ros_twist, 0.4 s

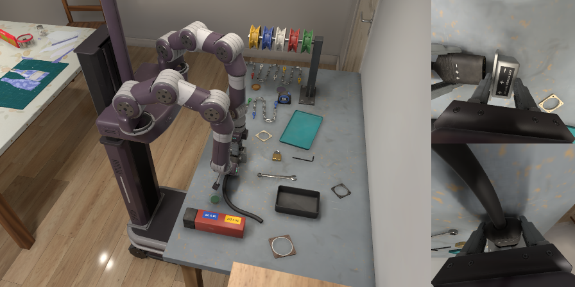R 367 -41 27, -1 57 -82, -100 0 1, 69. L 377 70 62, -1 1 -100, 6 100 1, 48. Base. Camera 646 -1050 1204, -23 68 -69, 96 28 -4

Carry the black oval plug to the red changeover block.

right_twist: {linear: {x: -0.002, y: -0.032, z: 0.105}, angular: {x: 0.00, y: 0.00, z: 0.00}}
right_gripper: {position: 0.060}
left_twist: {linear: {x: -0.001, y: 0.001, z: 0.000}, angular: {x: -0.01, y: 0.00, z: 0.00}}
left_gripper: {position: 0.068}
cmd_vel: {linear: {x: 0.000, y: 0.000}, angular: {z: 0.000}}
